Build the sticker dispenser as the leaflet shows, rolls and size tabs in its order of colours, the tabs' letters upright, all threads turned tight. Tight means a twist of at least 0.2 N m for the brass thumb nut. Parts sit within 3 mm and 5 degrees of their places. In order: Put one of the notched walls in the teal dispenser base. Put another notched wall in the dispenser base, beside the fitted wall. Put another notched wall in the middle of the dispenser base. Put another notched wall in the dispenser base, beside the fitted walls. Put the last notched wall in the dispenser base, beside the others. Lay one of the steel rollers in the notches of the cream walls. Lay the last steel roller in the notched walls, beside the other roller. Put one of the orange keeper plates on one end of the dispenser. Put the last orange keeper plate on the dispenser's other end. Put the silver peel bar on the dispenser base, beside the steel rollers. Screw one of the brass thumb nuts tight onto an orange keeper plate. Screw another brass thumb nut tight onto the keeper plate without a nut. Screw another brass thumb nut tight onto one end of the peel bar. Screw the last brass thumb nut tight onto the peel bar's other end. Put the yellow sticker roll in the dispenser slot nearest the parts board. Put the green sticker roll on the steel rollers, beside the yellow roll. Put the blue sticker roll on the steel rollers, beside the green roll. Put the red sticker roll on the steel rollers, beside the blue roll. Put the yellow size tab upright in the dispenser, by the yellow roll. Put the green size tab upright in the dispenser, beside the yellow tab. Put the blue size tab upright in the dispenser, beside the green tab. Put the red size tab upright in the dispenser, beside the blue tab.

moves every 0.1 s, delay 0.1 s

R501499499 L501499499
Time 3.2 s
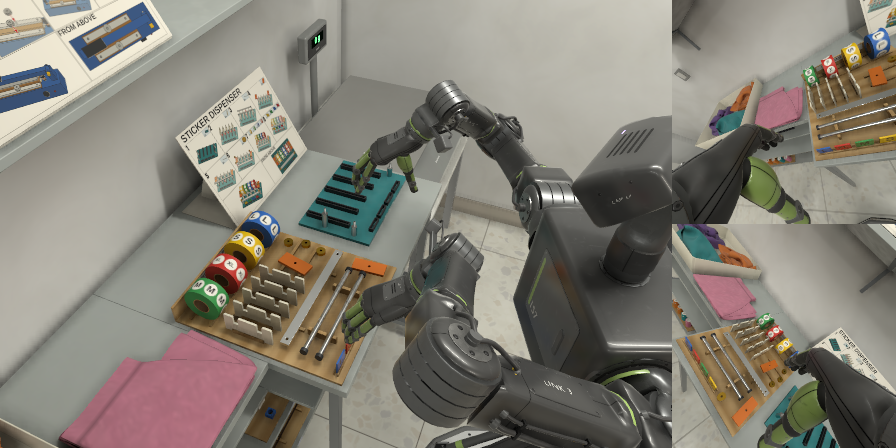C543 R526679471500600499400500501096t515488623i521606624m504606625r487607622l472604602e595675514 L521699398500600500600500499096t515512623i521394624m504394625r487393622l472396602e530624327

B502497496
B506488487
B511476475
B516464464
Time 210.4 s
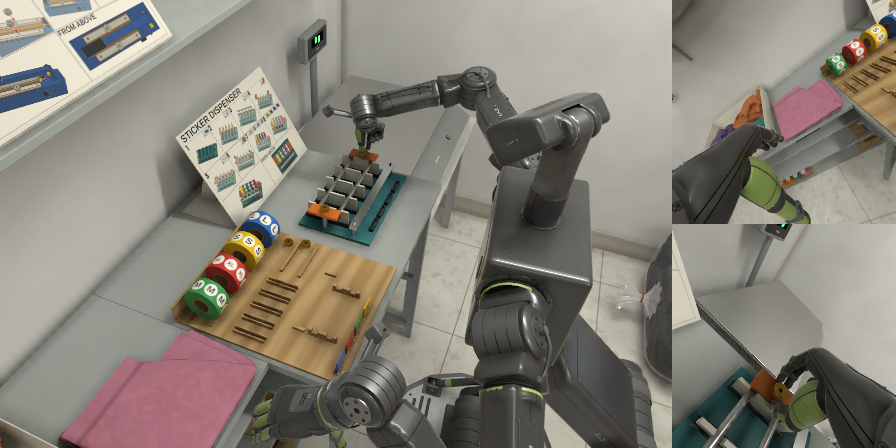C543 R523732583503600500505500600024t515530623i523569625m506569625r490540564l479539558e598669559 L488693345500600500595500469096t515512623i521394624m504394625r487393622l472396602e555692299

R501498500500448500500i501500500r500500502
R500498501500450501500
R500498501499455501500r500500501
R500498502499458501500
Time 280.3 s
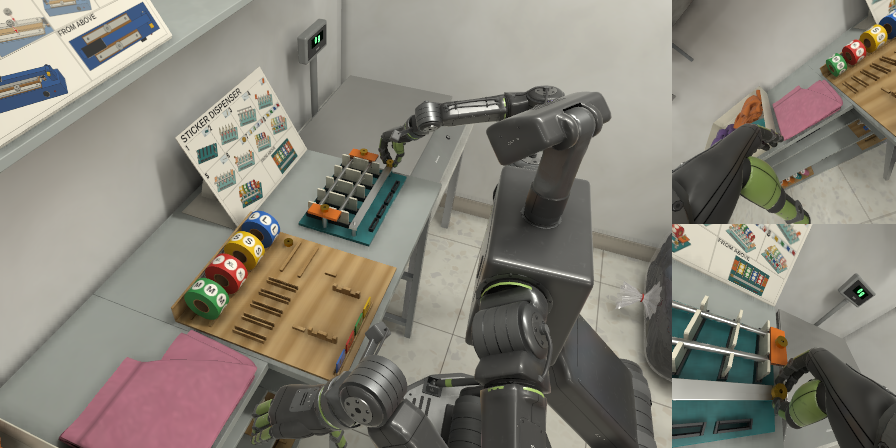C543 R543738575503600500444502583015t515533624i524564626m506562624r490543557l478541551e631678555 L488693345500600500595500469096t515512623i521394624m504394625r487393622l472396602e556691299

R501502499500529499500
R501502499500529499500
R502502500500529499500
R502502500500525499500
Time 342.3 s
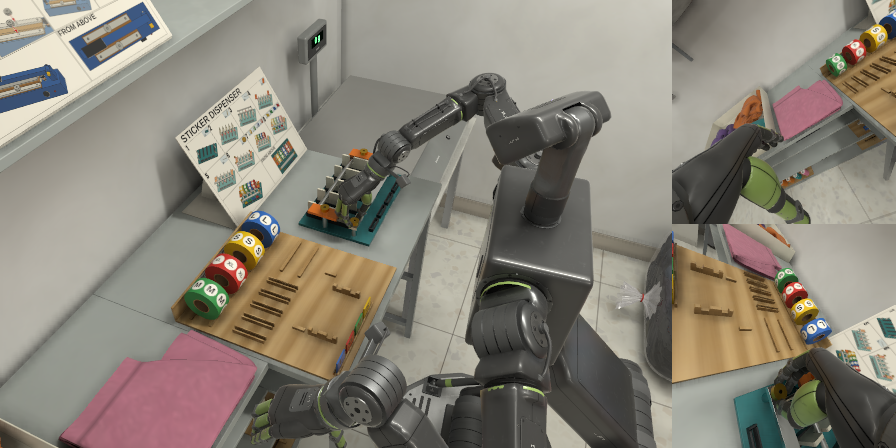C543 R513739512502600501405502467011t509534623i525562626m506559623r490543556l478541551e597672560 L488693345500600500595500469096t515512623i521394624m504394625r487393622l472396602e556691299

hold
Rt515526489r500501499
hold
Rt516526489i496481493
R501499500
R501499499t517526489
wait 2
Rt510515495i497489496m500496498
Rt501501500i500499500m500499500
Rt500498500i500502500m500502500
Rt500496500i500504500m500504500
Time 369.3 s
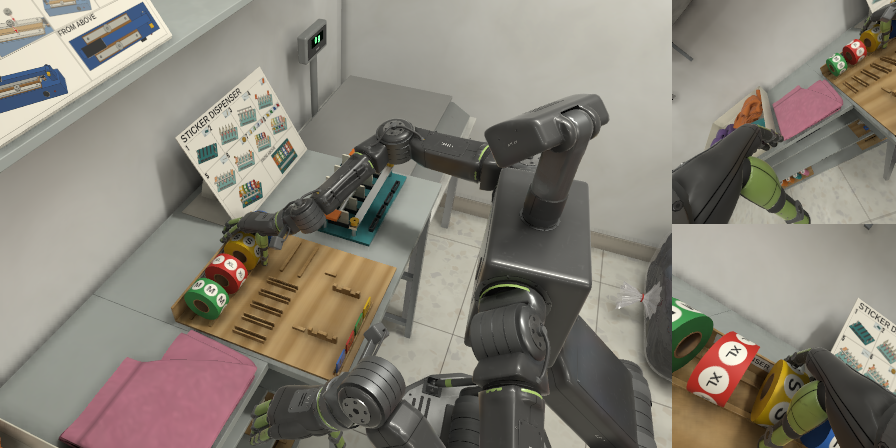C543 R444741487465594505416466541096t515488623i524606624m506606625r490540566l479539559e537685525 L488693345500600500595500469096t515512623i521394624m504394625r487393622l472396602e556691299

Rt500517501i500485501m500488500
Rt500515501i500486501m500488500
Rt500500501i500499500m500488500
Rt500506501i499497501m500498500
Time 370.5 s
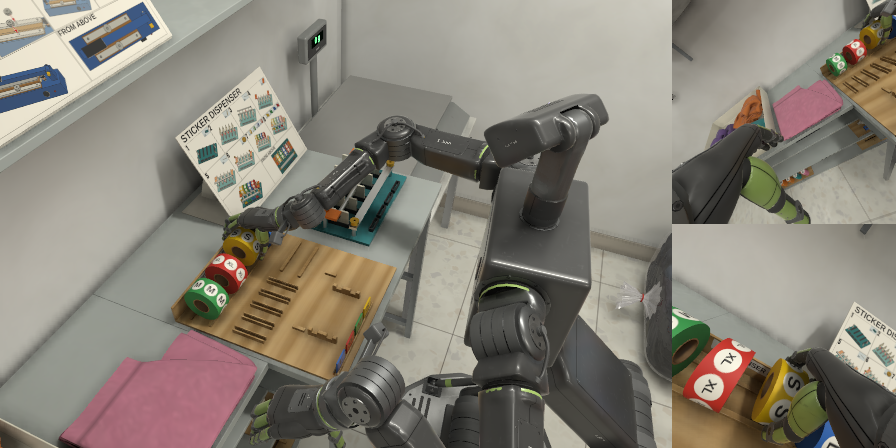C543 R444734487465594505416466542084t515498624i524597625m506598625r490540560l479540555e538679526 L488693345500600500595500469096t515512623i521394624m504394625r487393622l472396602e556691299

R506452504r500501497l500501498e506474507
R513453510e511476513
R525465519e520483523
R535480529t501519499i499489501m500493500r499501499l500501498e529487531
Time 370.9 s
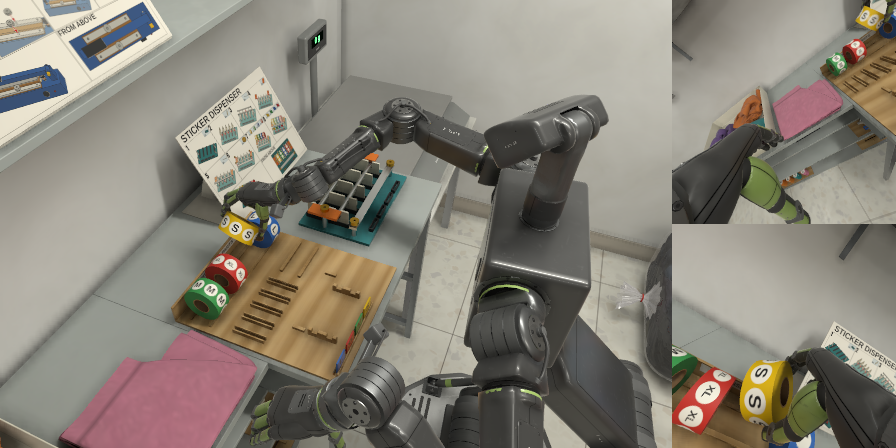C543 R447714490465593505416466542063t515511625i523589626m506590625r490541557l479541553e543669532 L488693345500600500595500469096t515512623i521394624m504394625r487393622l472396602e556691299

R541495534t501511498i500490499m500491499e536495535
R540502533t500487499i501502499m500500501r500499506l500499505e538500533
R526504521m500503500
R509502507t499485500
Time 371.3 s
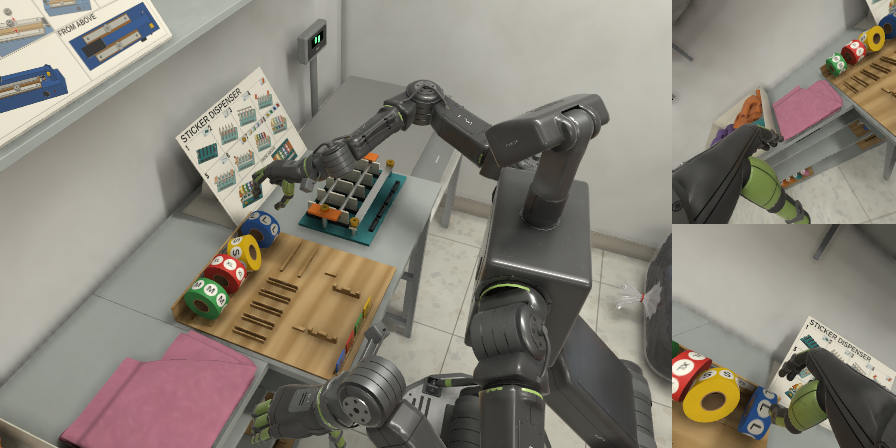C543 R464712503465593504416466542053t516516624i524583626m506585625r490540560l478540554e557668545 L488693345500600500595500469096t515512623i521394624m504394625r487393622l472396602e556691299

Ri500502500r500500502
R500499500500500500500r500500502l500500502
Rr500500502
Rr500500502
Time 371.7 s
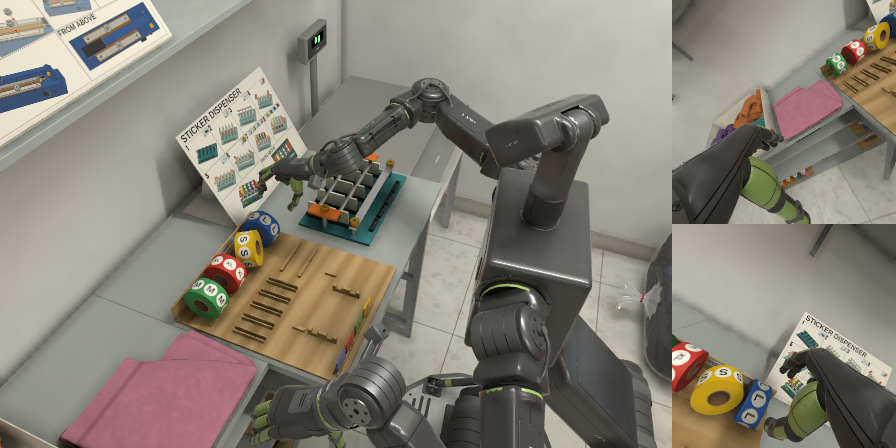C543 R464712503465593504416466542066t515506624i524587626m506588625r490540564l478540558e557668545 L488693344500600500595500469096t515512623i521394624m504394625r487393622l472396602e556691299

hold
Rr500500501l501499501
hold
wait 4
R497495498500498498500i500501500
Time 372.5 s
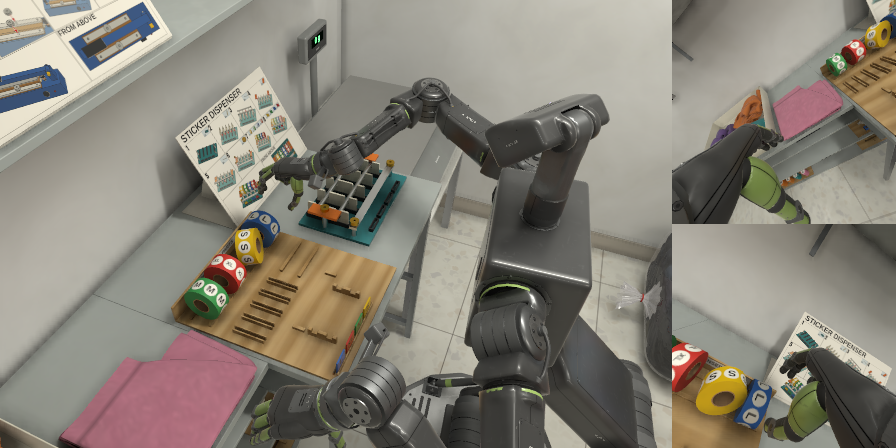C543 R464712503465593504416466542066t515506624i524587626m506588625r490540566l479539560e557668545 L488693345500600500595500469096t515512623i521394624m504394625r487393622l472396602e556691299

R493492494500495494500
R485499489500491488500
R477510484500487483500
R471517480500484480500
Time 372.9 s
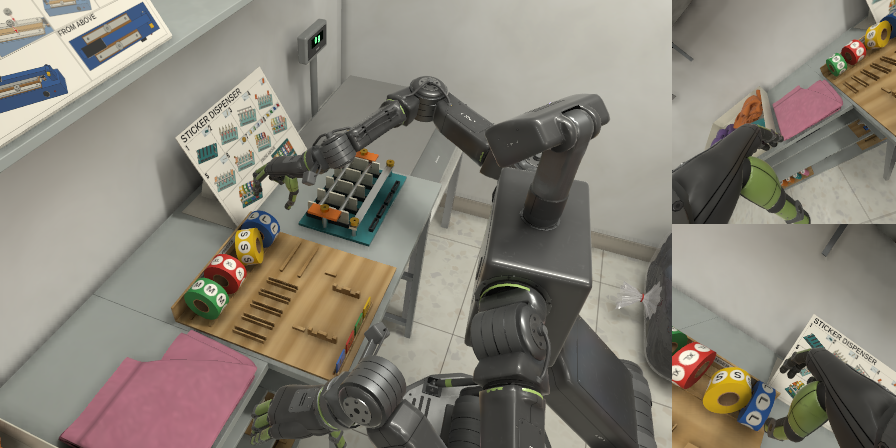C543 R460712500478598501408479533067t515506624i524588626m506588625r490540566l479539560e551665539 L488693345500600500595500469096t515512623i521394624m504394625r487393622l472396602e556691299

R470520479501483479500
R471520480501483480500
R476519483500486483500
R485517488500491489500
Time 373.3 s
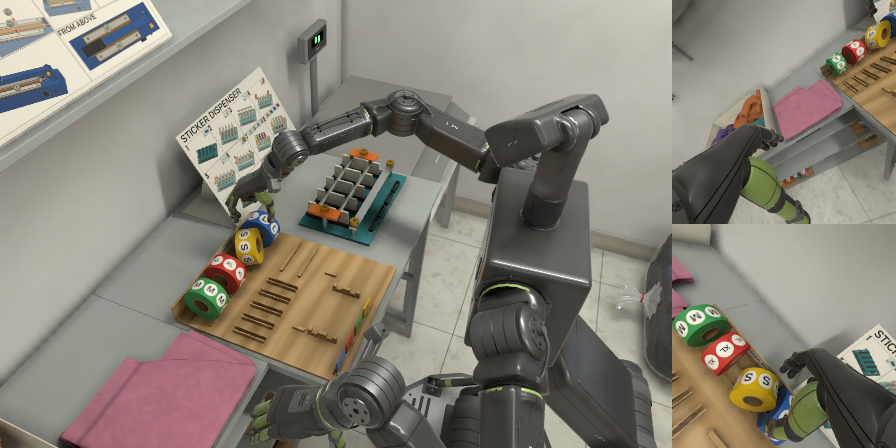C543 R447723490514599500401514507067t515506624i524588626m506588625r490540566l479539560e535669520 L488693345500600500595500469096t515512623i521394624m504394625r487393622l472396602e556691299

R494515494500495495500
R499510500500498498500
R500504501
hold
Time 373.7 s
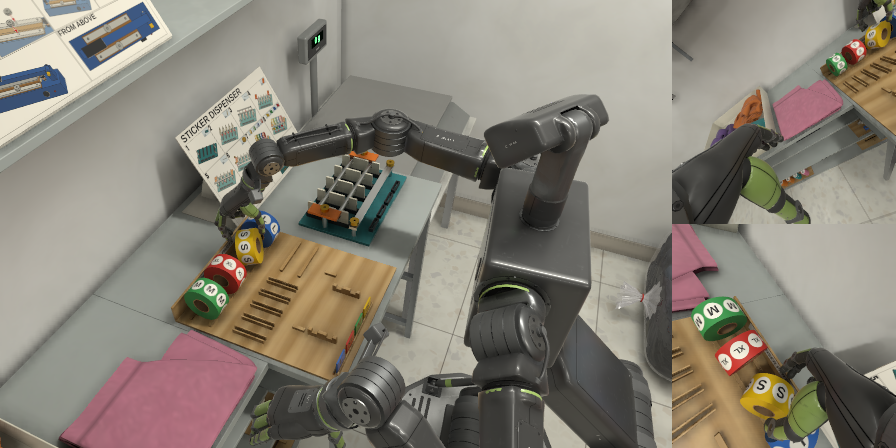C543 R445727488519598501402519502067t515506624i524588626m506588625r490540566l479539560e531673515 L488693345500600500595500469096t515512623i521394624m504394625r487393622l472396602e556691299

hold
hold
hold
hold
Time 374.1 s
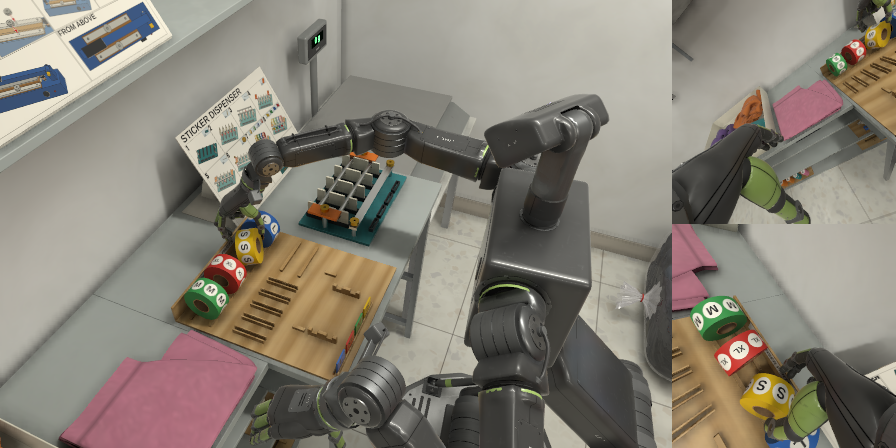C543 R445728488519598501402519502067t515506624i524588626m506588625r490540566l479539560e531673515 L488693345500600500595500469096t515512623i521394624m504394625r487393622l472396602e556691299

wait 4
R501504502
R502509504501500500500
R502510503
R501507501
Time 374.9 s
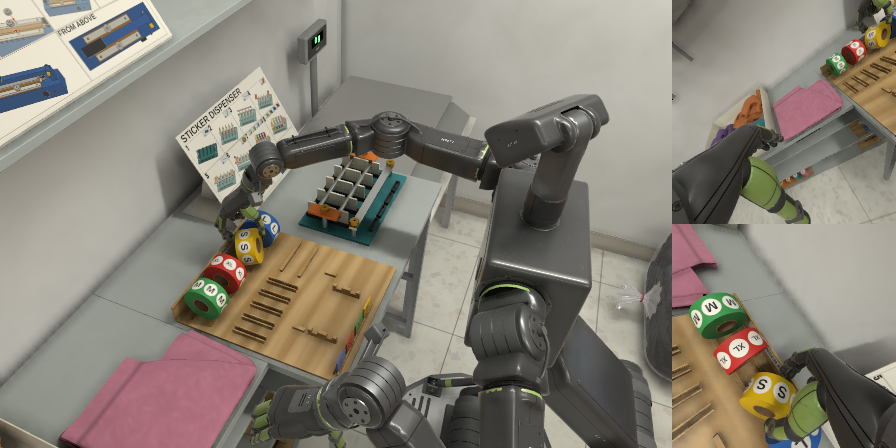C543 R445730489519598502402519502067t515506624i524588626m506588625r490540566l479539560e531674515 L488693345500600500595500469096t515512623i521394624m504394625r487393622l472396602e556691299

R501503501
R501500501
hold
R501499500t500507500i500495500m500494500
Rt500513500i500489500m500488500
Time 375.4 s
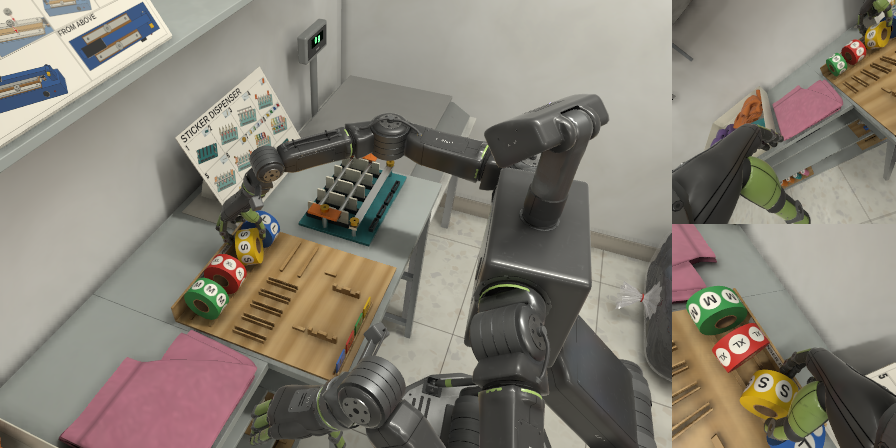C543 R445732489519598502402519502066t515506624i524588626m506588625r490540566l479539560e531675515 L488693345500600500595500469096t515512623i521394624m504394625r487393622l472396602e556691299

Rt500513500i500488500m500488500
Rt500511500i500488500m500488500
Rt500501500i500499500m500499500
Rt501507499i499498499m500497499r500500498l500500499
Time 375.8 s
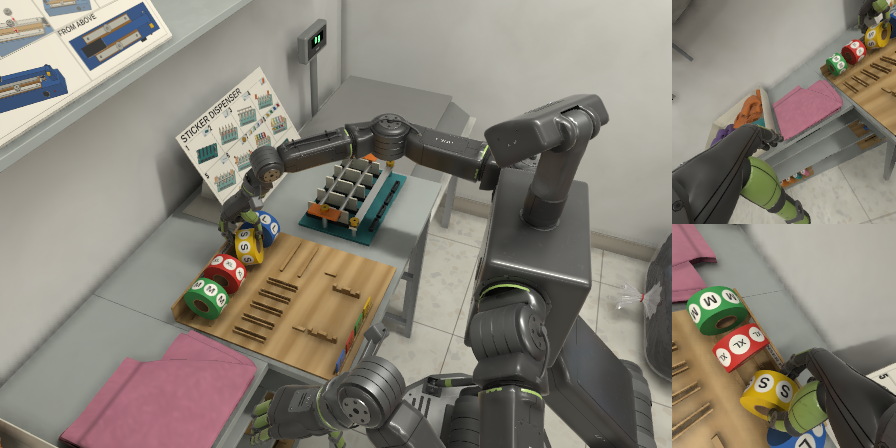C543 R445732489519598502402519502042t515518625i524575626m506575626r490540566l479539560e531675515 L488693345500600500595500469096t515512623i521394624m504394625r487393622l472396602e556691299

Rt501515497i499495499m500495498r500500497l500500497
Rt501517497i499492499m500492498l501500497
Rt501518497i499490499m500490498r500500497
R501495501m500489497r500500497l501501497
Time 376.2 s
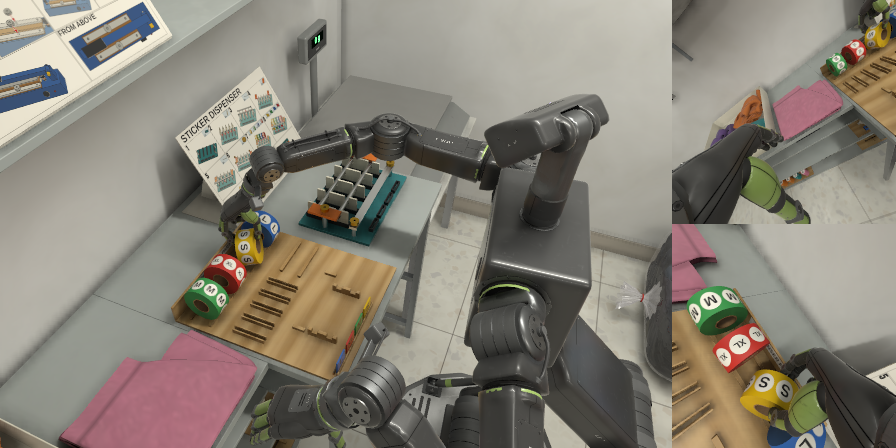C543 R445732489519598502402519502040t515520624i523575625m506576625r490540563l479539557e531675515 L488693345500600500595500469096t515512623i521394624m504394625r487393622l472396602e556691299

R501491501t501518496
R501486501r500500497l500500498
R502481501r500500497l500500498e500489499
R502470500e500483497
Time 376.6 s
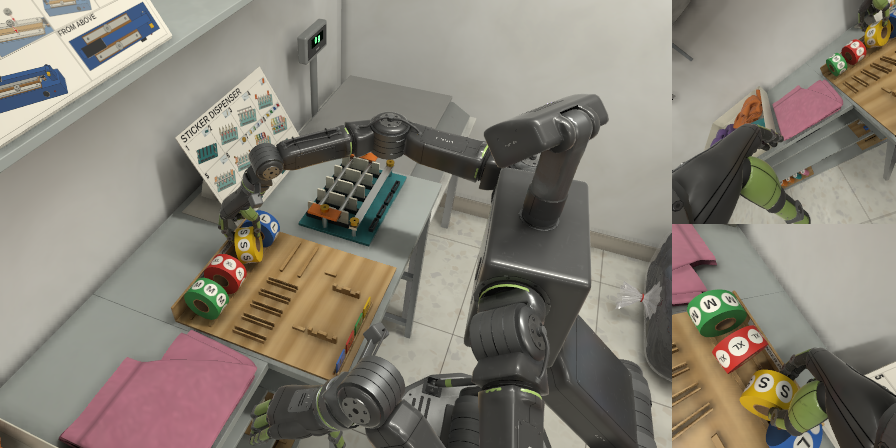C543 R445727489519598502402519502040t515520624i523575626m507575625r491540559l479539554e532672515 L488693345500600500595500469096t515512623i521394624m504394625r487393622l472396602e556691299

R502461500500499500500e501480496
R503457501r499501498l500501499
R505458504500498500500
R512462510499493501500
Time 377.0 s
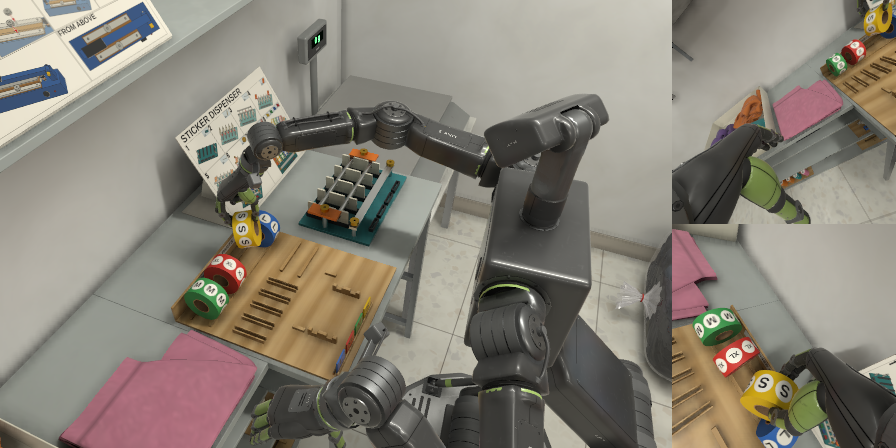C543 R446710489519598502402519501040t515520624i523575626m507575625r490540557l479541552e532664514 L488693345500600500595500469096t515512623i521394624m504394625r487393622l472396602e556691299

R521469515498488502500r500502499l500501499
R527480521498485502500
R529490523498484502500e524501535
R529499523498483502500e526506534
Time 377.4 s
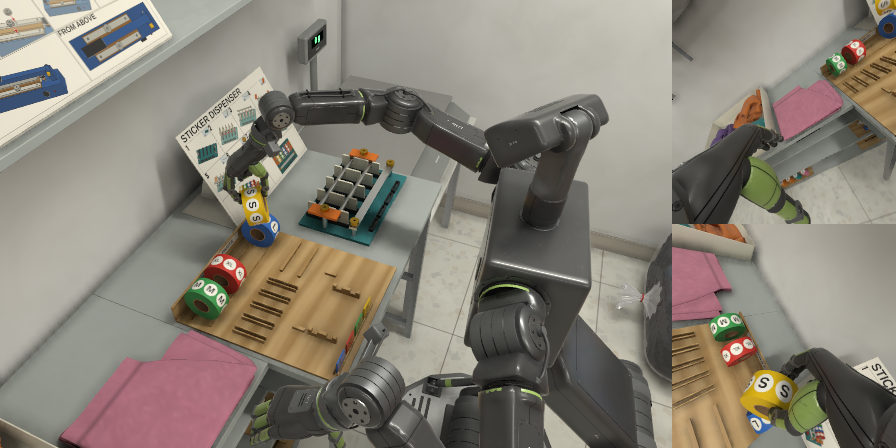C543 R456701497516599503403516479040t515520624i523575626m507575625r490542556l478542551e542662528 L488693345500600500595500469096t515512623i521394624m504394625r487393622l472396602e556691299

R529502522498483503500e524509531
R529504522498483502500e525512528
R529504522498483502500e525512525
R529504523498483502500e526513523
